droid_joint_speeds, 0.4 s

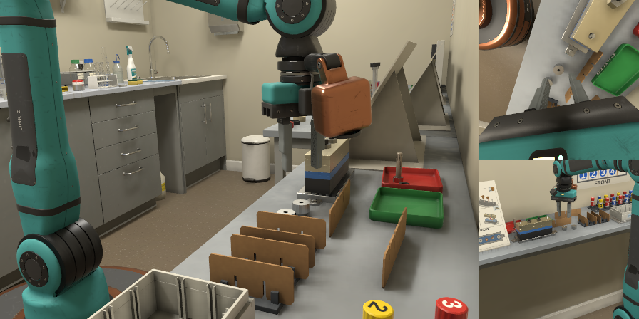R joints -24 -4 111 0 72 51, 558 225 86, 0 0 -100, 44 90 0, 38. Camera 952 -253 244, -73 65 -24, 67 74 -4

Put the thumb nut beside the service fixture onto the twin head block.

[0.00, 0.03, 0.08, 0.00, -0.11, 0.00, 0.65]
